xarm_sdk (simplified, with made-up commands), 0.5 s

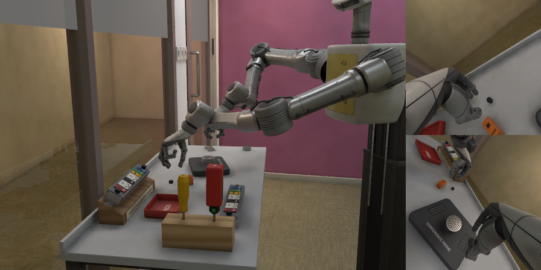R 534 -351 932, 3 -14 -99, 98 18 0, 8, tips 17 33 122, 19 68 124, 7 47 80, -11 43 71. L 738 -128 886, -1 1 -100, -98 20 2, 30, tips 15 -28 134, 26 -74 136, 7 -74 135, -11 -43 71. Base. Camera 879 1395 1325, -16 -96 -21, -99 17 -2
right.set_servo_cartesian([534.2, -351.3, 932.1, 179.8, 8.0, 100.2])
right.set_gripper_position(68)
right.move_thumb(16.8, 33.0, 121.8)
right.move_index(18.5, 68.4, 123.5)
right.move_middle(6.5, 46.6, 79.5)
right.move_ring(-10.9, 43.3, 71.2)
left.set_servo_cartesian([737.8, -128.5, 885.7, 179.1, 0.4, -101.3])
left.set_gripper_position(243)
left.move_thumb(14.9, -28.0, 133.9)
left.move_index(25.5, -73.5, 135.5)
left.move_middle(6.7, -74.1, 135.4)
left.move_ring(-10.8, -43.4, 70.9)
base.move(0.0, 0.0, 0.0)

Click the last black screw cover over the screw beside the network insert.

right.set_servo_cartesian([534.1, -350.6, 932.3, 179.8, 8.0, 100.2])
right.set_gripper_position(67)
right.move_thumb(16.9, 32.8, 121.8)
right.move_index(18.4, 68.3, 123.5)
right.move_middle(6.5, 46.6, 79.7)
right.move_ring(-10.9, 43.2, 71.1)
left.set_servo_cartesian([746.3, -152.6, 885.9, 179.6, 0.0, -101.9])
left.set_gripper_position(245)
left.move_thumb(15.1, -27.7, 134.0)
left.move_ring(-10.8, -43.6, 70.3)
